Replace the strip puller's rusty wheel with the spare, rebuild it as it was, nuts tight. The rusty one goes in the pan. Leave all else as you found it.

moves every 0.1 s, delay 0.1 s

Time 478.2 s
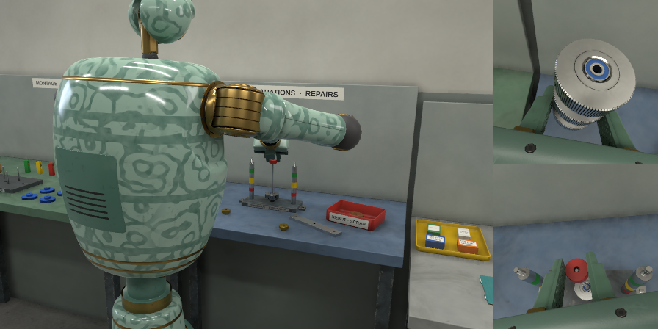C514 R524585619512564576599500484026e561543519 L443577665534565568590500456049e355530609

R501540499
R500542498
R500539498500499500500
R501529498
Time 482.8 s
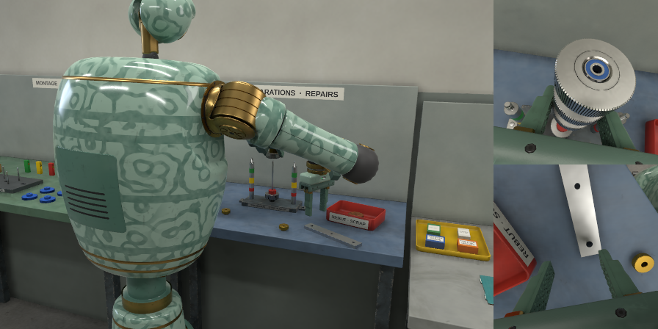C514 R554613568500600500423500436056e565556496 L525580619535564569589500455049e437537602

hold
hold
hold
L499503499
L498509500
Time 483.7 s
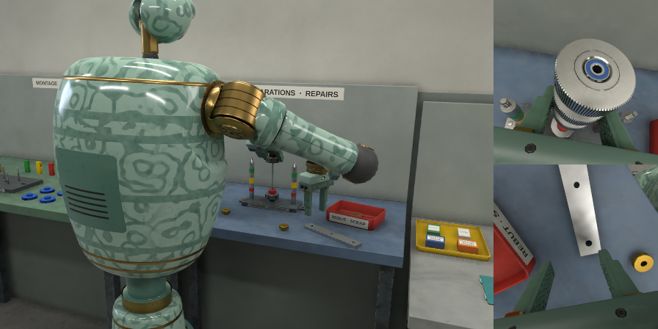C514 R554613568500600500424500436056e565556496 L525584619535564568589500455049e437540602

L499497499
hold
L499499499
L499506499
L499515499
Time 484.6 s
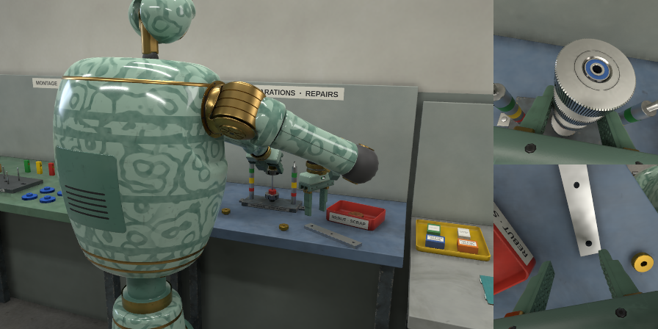C514 R554614568500600500424500436056e565556496 L525596619535564569589500455049e437544600

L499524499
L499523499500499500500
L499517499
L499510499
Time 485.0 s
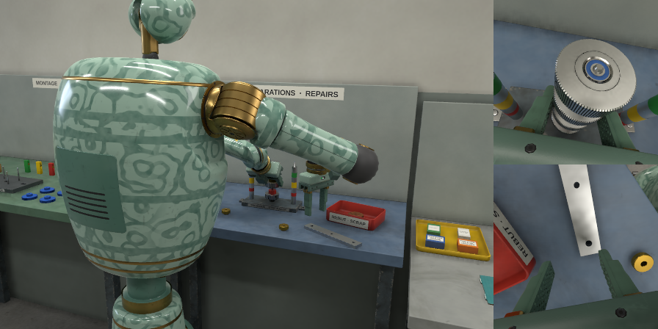C514 R554613568500600500424500436056e565556496 L525607619534564569590500456049e438550597

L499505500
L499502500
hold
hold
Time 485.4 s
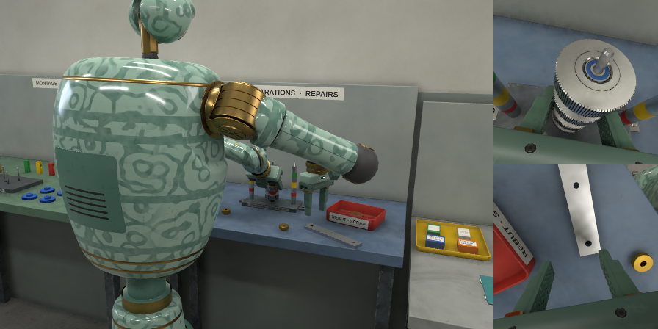C514 R554613568500600500424500436056e565556496 L525610619534564569590500455049e439551596

R503500494 L499501500500500500523
R506499486 L499500500
R510499477
R514500471
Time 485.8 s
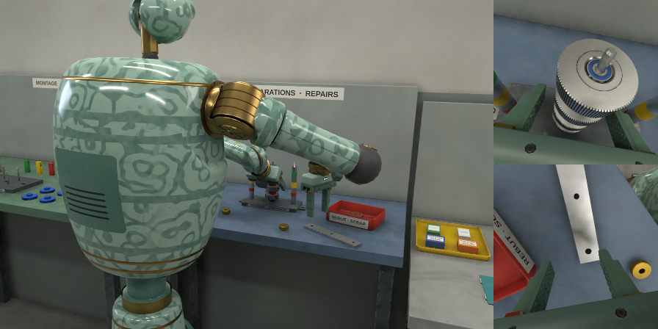C514 R555613565500600500423501436056e566556493 L524610619534564569590500455073e438552596

R515500469
R513499472
R510499479
R507500485
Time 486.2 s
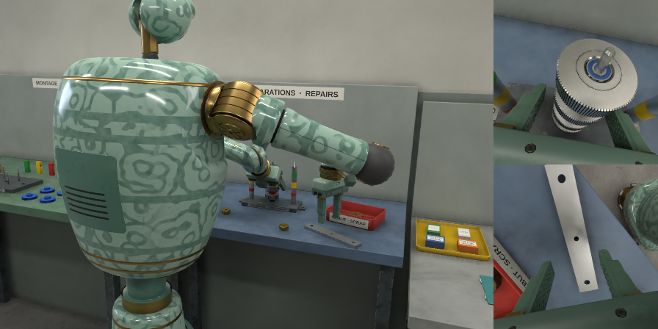C514 R561613552500600501423501436056e569552480 L525610619534564569590500455072e438552596

hold
R501499498499500500500
hold
hold
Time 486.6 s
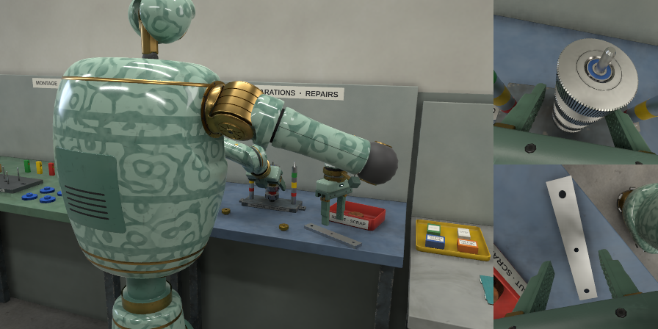C514 R563613549500600500424500435056e570551477 L524610619534564569590500455072e438552596

hold
hold
R499510499
R499520498
R499523498
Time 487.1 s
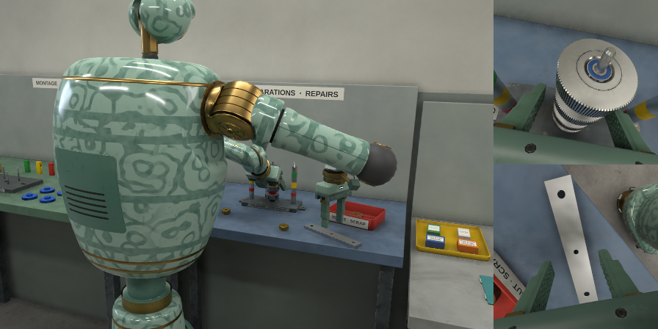C514 R563617548500600499424500436056e569552477 L524610619534564569590500455072e438551596

R499522499
R499515500
R500507500
hold
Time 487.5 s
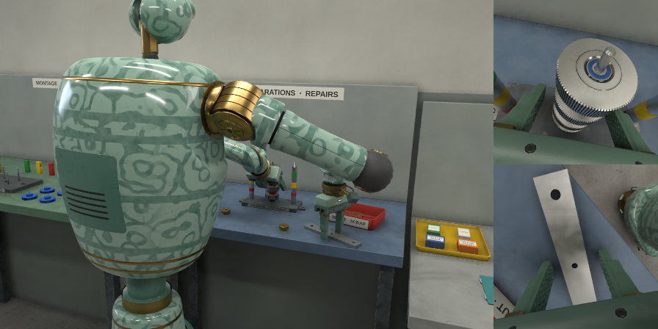C514 R563625548500600500424500436056e568556477 L525610619534564569590500455072e438552596

hold
R499499499500500500466
hold
hold
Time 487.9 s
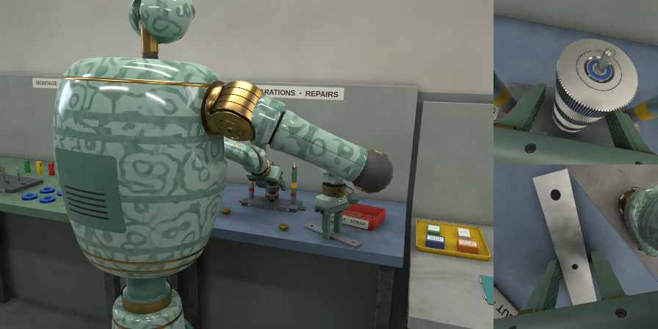C514 R563625548500600500424500436031e568556477 L525610619534564569590500455072e438552596

R500500500
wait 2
L496497491
L490494480500499500500
L482491470499495501500
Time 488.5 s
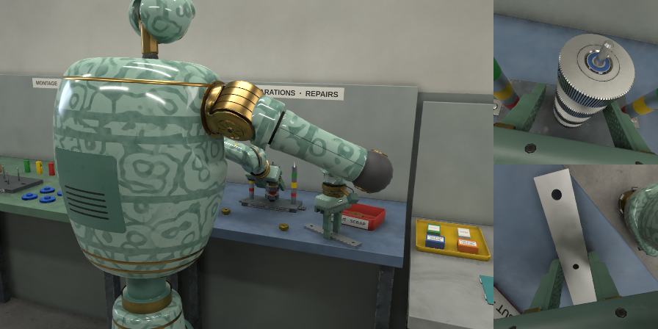C514 R563625548500600500424500436032e568556477 L524609617534564569590500455072e438552596

L476490463497489501500e499508496
L473492463496481501500e505513488
L472494467494474502500
L474497476493470502500
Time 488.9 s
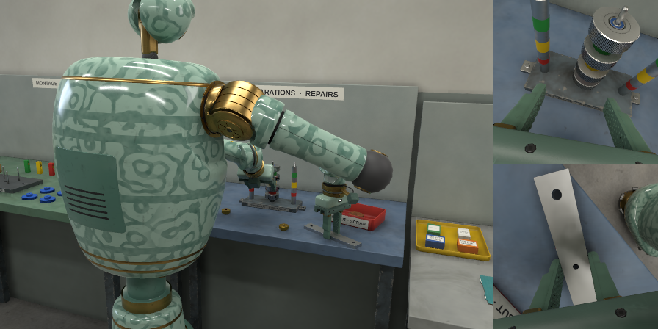C514 R563625548500600500424500436032e567556477 L513605601519568571597499475072e437556595

L477500485492467501474
L482502490492466500500e517497484
L485503494492466499500e521474496
L486503497492466498500e519465503
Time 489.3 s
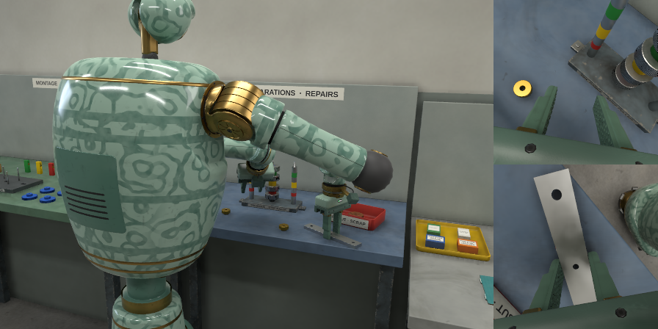C514 R563625548500600500423500436032e568556477 L504605595485576563597499524046e443561586

L487503497492466497500e515467503
L488503497493465496500e509477502
L489503497494466495500
L490503496494467494500
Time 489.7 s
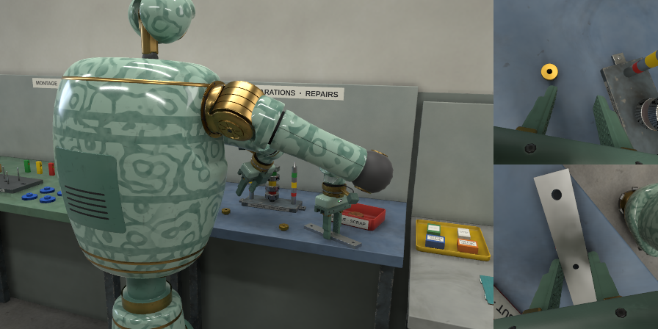C514 R563625548500600500423500436032e568556477 L498607594462583540572499570046e450548587

L490503496495466493500
L491503497496467493500
L492503498497467492500
L493504497498467492500
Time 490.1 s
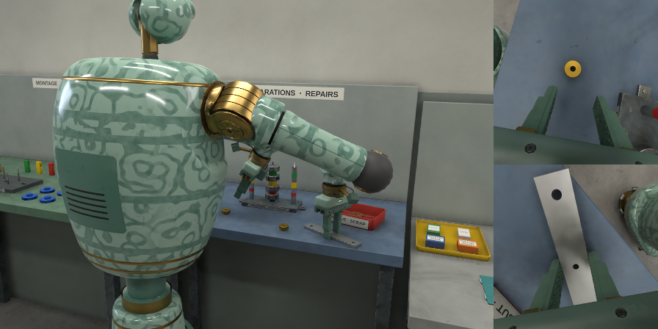C514 R563625548500600500423500436032e568556477 L494608592457589516534499594046e448545590

L493503497498467492500
L494503498500467492500
L494503500501467492500
L494503500502467492500e474505517
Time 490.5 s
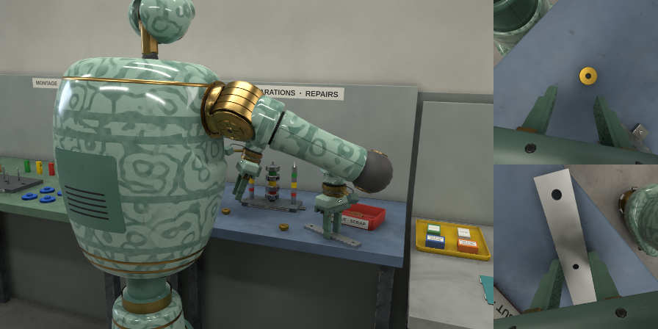C514 R563625548500600500423500436032e568556477 L491610591467594493477499597046e439544598

L494503500503467493500
L494503500503466493500
L494503501504466494500
L494502502505467495500
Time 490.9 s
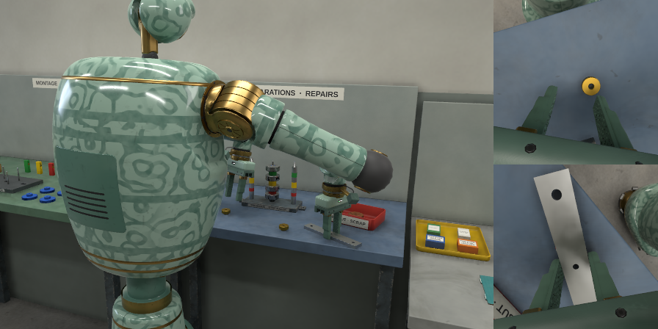C514 R563625548500600500424500436032e567556477 L489611591482597486436500577046e428546606

L494502503506467495500
L494503503506467496500
L493503503507467497500
L493503502507468499500
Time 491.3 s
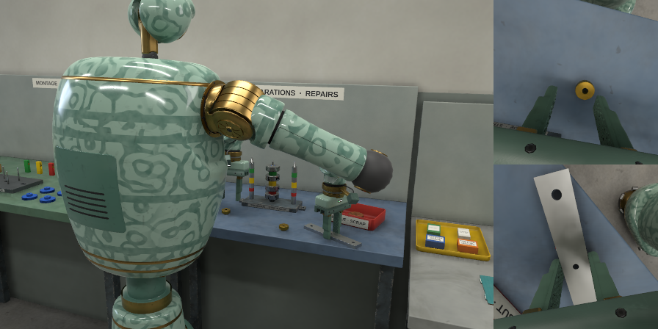C514 R563625548500600500424500436032e567556477 L486613593497600491405500530046e418545610

L493502503506470499500
L494501503505477500500
L496501501503485500500
L498500500502493500500
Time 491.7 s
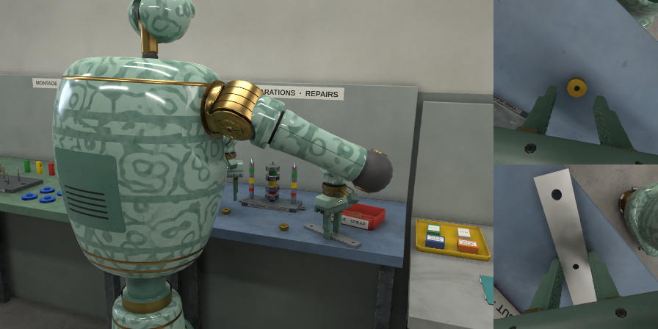C514 R563625548500600500423500436032e567556477 L483614594500600499400500494046e415542612

hold
L500500500500500500500
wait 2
R499498499
R498495500500499500500
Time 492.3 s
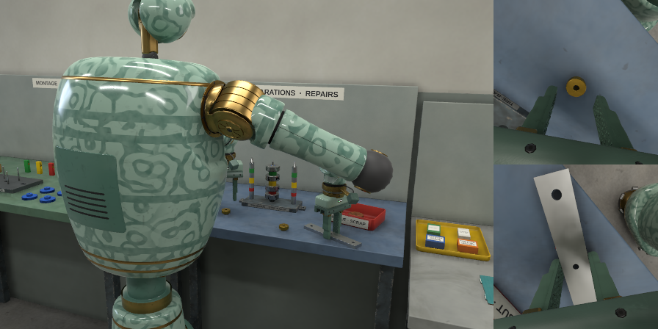C514 R563625548500600500423500436032e567556477 L483614594501600500401501487046e415542612

R495487506500498500500
R490480514500497500500
R482474522500494500500
R476471529500492500500
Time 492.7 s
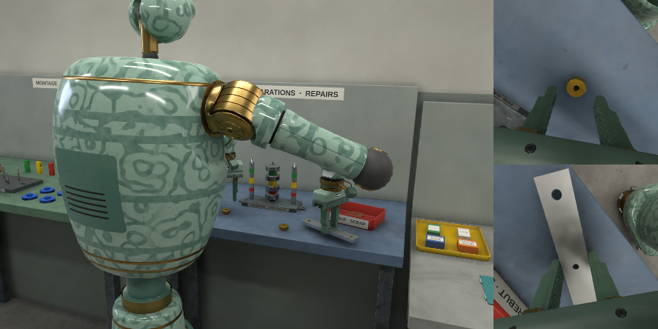C514 R561620551500600500425500433032e568555480 L483614594500600500401500487046e415542612

R475470532500492500500
R475471532500492500500
R474471532501492501500
R474471532501491501500
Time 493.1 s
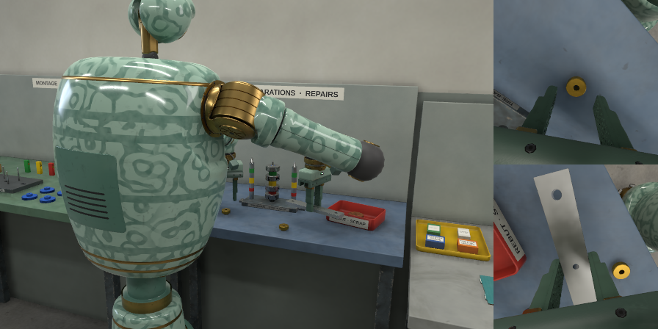C514 R550607564500600499434500425032e567553494 L483614594500600500401500487046e415542612

R474470532500491500500
R474471532500492500500
R474471532500492500500e486489538
R474471532501491500500
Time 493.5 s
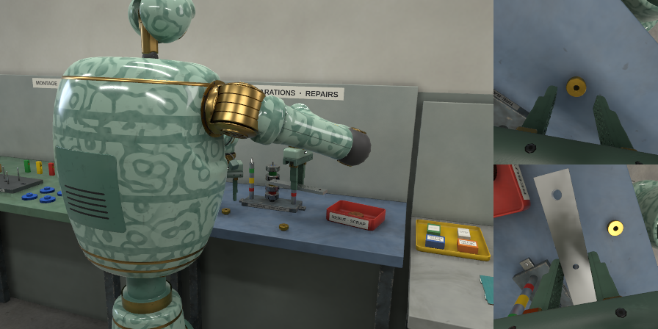C514 R540596577500600500444500417032e563548511 L483614594500600500401500487046e415542612

R474471532501491500500
R475472533500492500500
R477475537500492500500
R482481540501493500500
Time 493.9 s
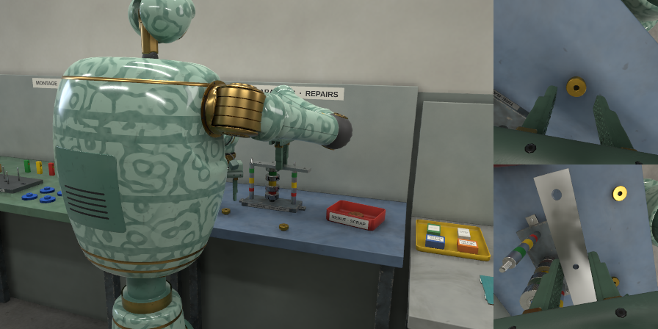C514 R527582593500600499456499410032e555541528 L483614594500600500401500487046e415542612

R490491541501494500500
R498501540501496500500
R502507530
R504507519
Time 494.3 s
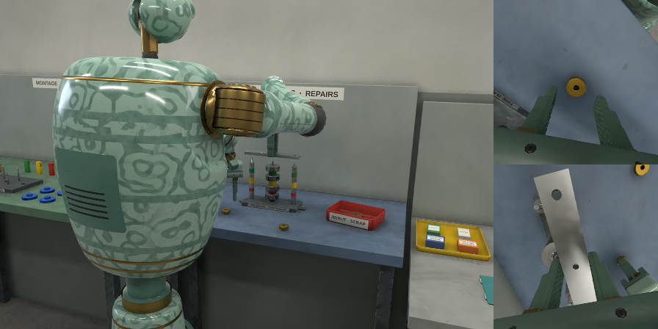C514 R522578611500600499465499406032e540537543 L483614594500600500401500487046e415542612

R504504508
R502501502501500500500
hold
hold
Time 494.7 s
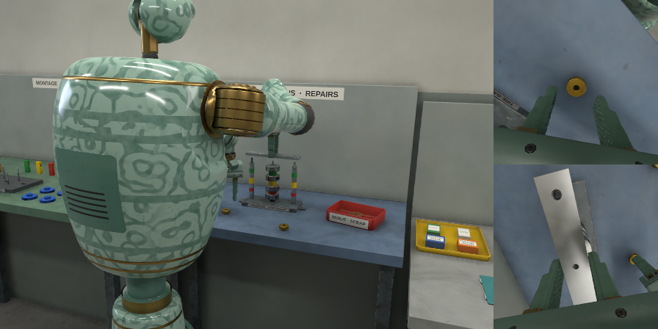C514 R523580616500600500465500406032e535537546 L483614594500600500401500487046e415542612

hold
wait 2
R501500499
hold
R500499499
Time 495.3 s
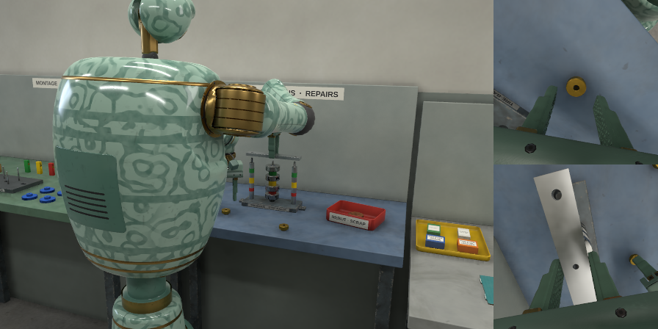C514 R524580616500600500465500406032e535537546 L483614594500600500401500487046e415542612

hold
hold
R499504500
R498508500
R498508500
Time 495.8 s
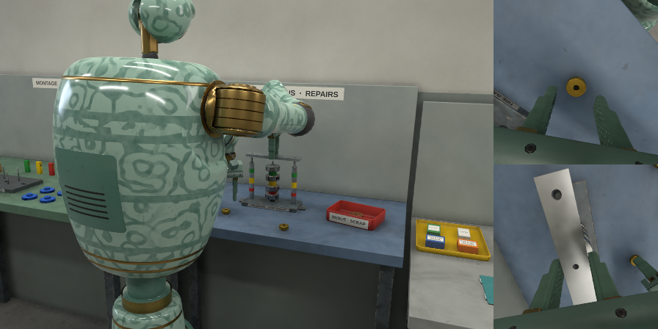C514 R524582616500600500465500406032e535537546 L483614594500600500401500487046e415542612

R499506500
hold
R500500499
hold
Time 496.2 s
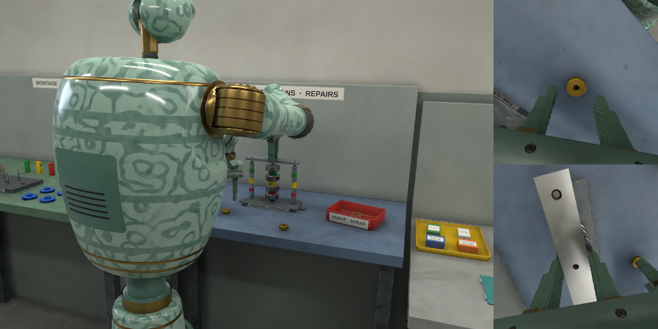C514 R523584617500600500465500406032e535539546 L483614594500600500401500487046e415542612

hold
R499504500
R499508499
R500507499
